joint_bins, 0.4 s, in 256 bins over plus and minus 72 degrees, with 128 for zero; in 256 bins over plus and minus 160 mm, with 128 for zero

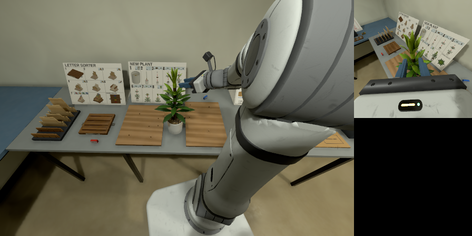R joints 30 -3 132 80 57 58, 498 -40 373, 69 55 -46, 62 -78 1, 30. Torso joints 485. Base. Camera -1 129 739, 63 -17 -75, -26 -97 0

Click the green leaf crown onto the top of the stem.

137 122 126 119 137 135 69 128 128 128 128
